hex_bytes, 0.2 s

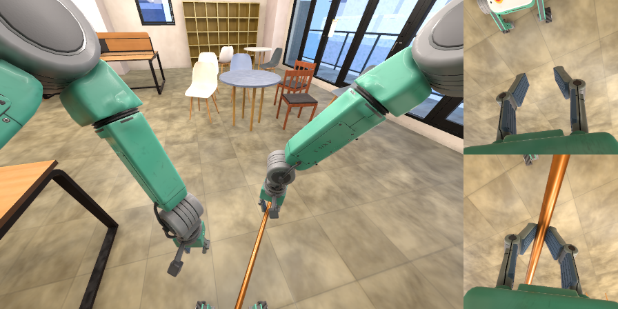R 131 516 298, 0 100 0, -91 0 42, 14. L -113 543 179, 0 100 0, -100 0 0, 40. Base. Head 0 40. Camera 1430, 0 65 76, 100 0 0

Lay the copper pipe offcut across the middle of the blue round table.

800800800800800800FF7800800800800800800A72AFB8007FF800800
